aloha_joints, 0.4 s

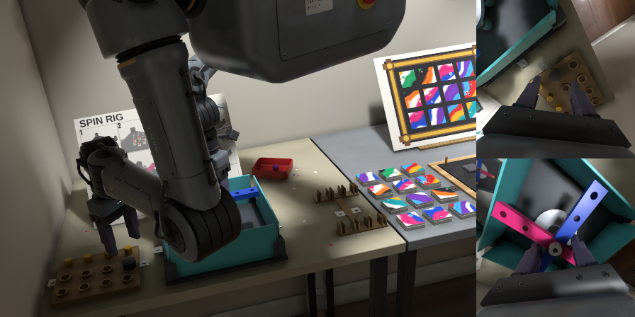R joints 70 2 -114 98 -68 -23 77, 287 27 106, 0 0 -100, -95 -33 0, 57. L joints -17 -2 4 112 -13 -94 28, 329 244 76, 0 0 -100, -33 94 0, 57. Torso joints 587. Base. Camera -540 500 645, 75 -51 -42, -60 -79 -11
[-0.305, -0.038, 0.065, 1.952, -0.225, -1.646, 0.490, 0.61, 1.225, 0.038, -1.985, 1.713, -1.193, -0.400, 1.338, 0.61, 0.587, 0.000, 0.000, 0.000]

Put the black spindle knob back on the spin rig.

[-0.305, -0.039, 0.065, 1.951, -0.226, -1.646, 0.490, 0.61, 1.212, 0.037, -1.995, 1.692, -1.177, -0.406, 1.319, 0.51, 0.587, 0.000, 0.000, 0.000]
